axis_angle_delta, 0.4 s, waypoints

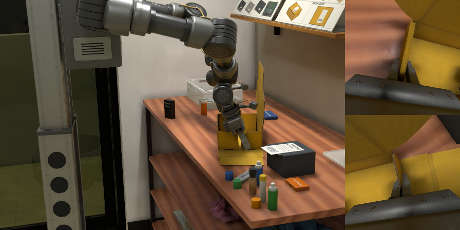R 548 -78 798, 39 -7 -92, -18 -98 0, 3. L 558 144 808, 33 -10 -94, -17 -98 4, 19. Base. Camera 144 -1831 1406, 8 96 -26, 100 -9 -3

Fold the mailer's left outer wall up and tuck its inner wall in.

right position: 0.6 0.0 -0.5; rotation: -0.27 0.96 -0.09 0.6; gripper: 0.0
left position: 0.6 0.0 -0.5; rotation: -0.36 0.93 -0.04 0.7; gripper: 0.9
base: 0.0 0.0 0.0
